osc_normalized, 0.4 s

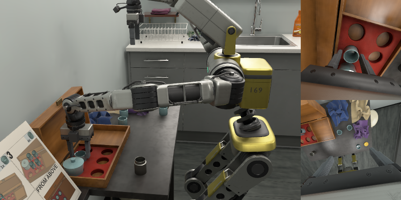R 439 -157 1181, 0 0 -100, 0 -100 0, 110. L 590 269 828, 0 0 -100, -100 0 0, 53. Base. Camera 178 1212 1452, 13 -91 -38, -99 -13 -3

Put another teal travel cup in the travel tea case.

[0.000, 0.000, 0.000, 0.000, 0.000, 0.000, -1.00, -0.038, -0.135, 0.201, -0.001, -0.002, 0.081, 0.00, 0.000, 0.000, 0.000]
